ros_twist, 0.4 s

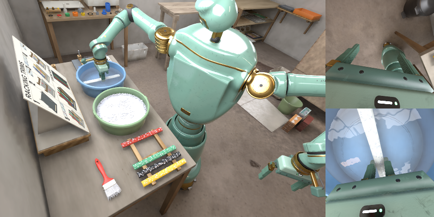R 271 -531 822, 0 1 -100, -35 -94 -1, 23. L 300 470 936, 1 0 -100, 34 -94 0, 110. Base. Camera 823 216 1520, -63 -33 -70, -59 79 15

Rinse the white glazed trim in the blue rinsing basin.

right_twist: {linear: {x: 0.017, y: 0.042, z: -0.001}, angular: {x: 0.00, y: 0.00, z: 0.00}}
right_gripper: {position: 0.000}
left_twist: {linear: {x: 0.000, y: 0.000, z: 0.000}, angular: {x: 0.00, y: 0.00, z: 0.00}}
left_gripper: {position: 0.110}
cmd_vel: {linear: {x: 0.000, y: 0.000}, angular: {z: 0.000}}
